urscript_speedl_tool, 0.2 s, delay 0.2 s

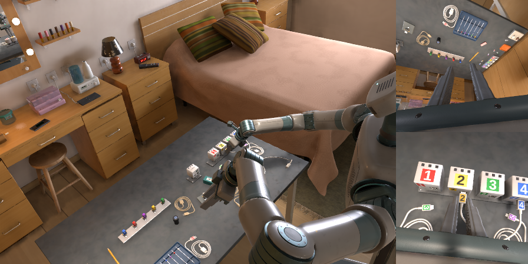R 45 1231 1379, -37 85 36, 70 0 72, 15. L -65 862 719, -54 82 20, -24 8 -97, 36. Camera 1292, -7 62 79, 99 11 0

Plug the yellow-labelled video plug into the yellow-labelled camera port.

speedl(in_tool([-0.018, 0.000, -0.014, 0.00, 0.00, 0.00]), a=5) # right
rq_move(255) # right
speedl(in_tool([-0.002, 0.001, 0.003, 0.00, 0.00, 0.00]), a=5) # left
rq_move(184) # left
